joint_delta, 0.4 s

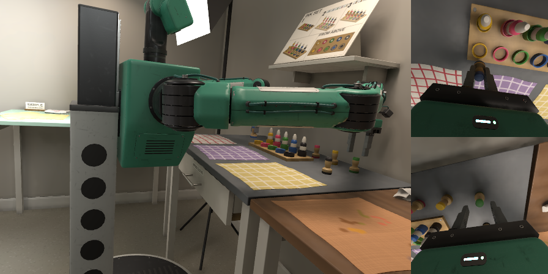R joints 94 30 -83 63 89 -99 38, 746 -253 881, -1 0 -100, -10 -100 0, 52. L joints 99 38 -89 97 98 -96 53, 604 180 884, -1 1 -100, -10 -99 -1, 21. Torso joints 448. Base. Camera -150 -857 1040, 42 89 -17, 91 -42 8

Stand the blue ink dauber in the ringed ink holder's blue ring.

R499501500501500501500500 L494401506448498506547497 T501 B500500500
